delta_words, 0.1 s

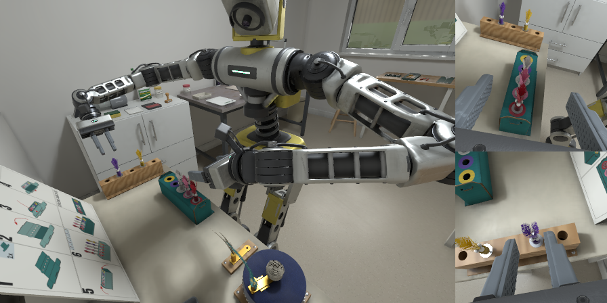R -449 355 660, 45 75 -49, -74 0 -67, 28. L -63 293 432, -63 42 65, 71 0 70, 80. Base. Camera 1294, -2 50 86, 100 4 0

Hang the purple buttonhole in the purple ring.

R down 12 L right 0
